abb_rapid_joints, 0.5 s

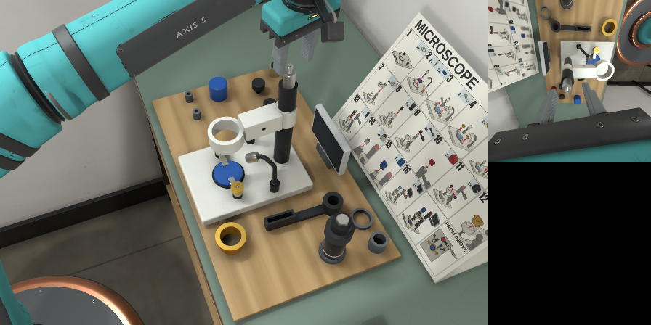R joints -24 6 73 4 101 -92, 644 275 329, -3 7 -100, -89 -45 -1, 45. Camera 488 -284 864, 8 57 -82, 99 -14 -1
MoveAbsJ [-23.8,6.3,72.6,4.4,100.5,-92.4], vmax, fine, tool0;
g_MoveTo 45.0;

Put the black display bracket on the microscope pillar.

MoveAbsJ [-15.3,-0.9,89.4,8.9,83.1,-49.4], vmax, fine, tool0;
g_MoveTo 42.0;
